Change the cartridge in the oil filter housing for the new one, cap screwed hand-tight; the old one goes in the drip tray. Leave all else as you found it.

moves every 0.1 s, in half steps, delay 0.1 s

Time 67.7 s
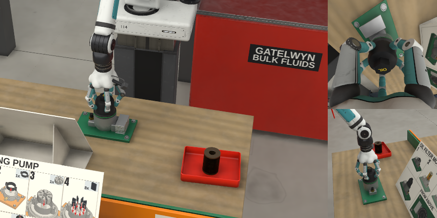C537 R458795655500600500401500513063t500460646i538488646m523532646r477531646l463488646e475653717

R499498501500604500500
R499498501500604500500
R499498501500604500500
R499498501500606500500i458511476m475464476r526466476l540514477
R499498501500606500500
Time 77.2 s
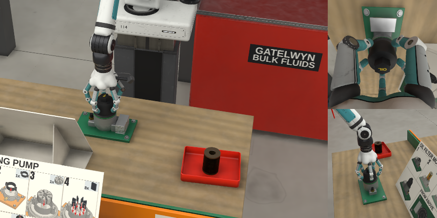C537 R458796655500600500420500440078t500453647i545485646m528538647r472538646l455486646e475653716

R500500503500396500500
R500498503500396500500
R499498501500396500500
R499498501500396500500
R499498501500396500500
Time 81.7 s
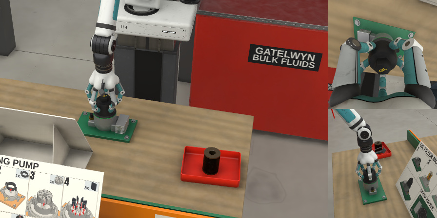C537 R459796655500600500442500581063t500461646i537487646m525531646r478533645l463490646e475653716

R497496503500522500500l542510475
R497496503500516500500
R497496503500512500500i458516475m471465474r523462476l543509475
R497496503500510500500
R497496503500508500500
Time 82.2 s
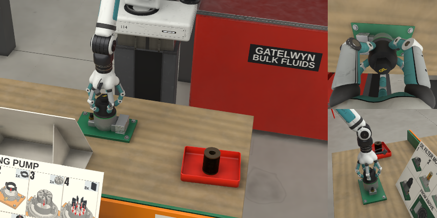C537 R459796655500600500455500589063t500461646i537486646m525531646r479533645l463490646e475653716

R497496503500508500500i458517474r523462475
R497496503500510500500
R497496503500510500500m470465473r522462475l543508474
R496496501500510500500
R499498501500500500500i459519474m468466474r520461476l543506475
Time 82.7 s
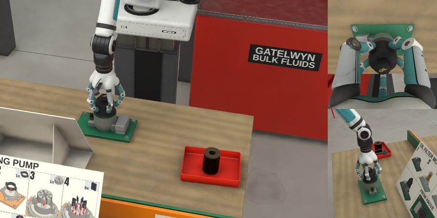C537 R459797655500600500460500592063t500461646i537485646m526530646r480534645l463491645e475653716

hold
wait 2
Ri459519474m468466473r520461475l544506474
R497498503500502500500t500522491i471513486m478475486r516473487l530506486
R497498503500500500500t500505498i492504498m494494498r504493498l508501498
R497498503500500500500t500499500i500500501m501500500r501500500l500500501
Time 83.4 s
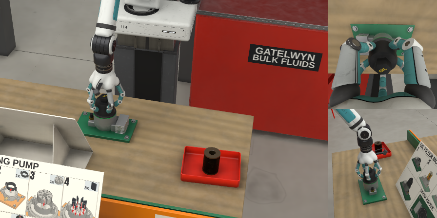C537 R459796655500600500457500590064t500461646i538486646m525531646r478533646l462490646e475653716

Ri501500500r500501500l500501500
Rm501500500l500500499
R500500503t500500499
R500494503t500497500i503499500m502502500r499502500l498499500
R500480503t500492500i508498500m504507500r495506500l493496500
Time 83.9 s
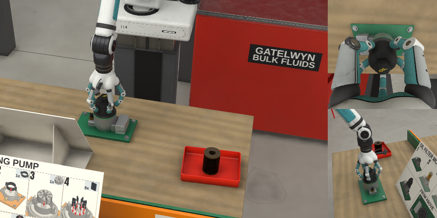C537 R459796655500600500457500590069t500458646i540485646m527533646r477536646l460489646e475653716

R497460503t500489500i512498500m505510500r491509500l488494500
R497434503t500488500i512497500m505511500r491509500l488494500
R498414504t500489500i511497500m505510500r492509500l489495500
R500404503t500490500i510497500m505509500r493508500l490496500
R499406501m504506500
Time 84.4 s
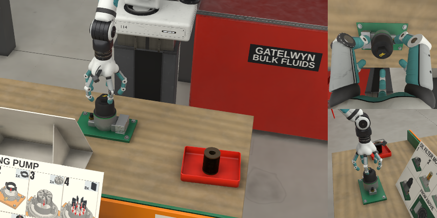C537 R458781655499600499457500590099t500442646i555482646m534546647r467547646l445482646e477648725

R499426501t500496500
R499452501
R497476500t500499501l499500501
hold
hold
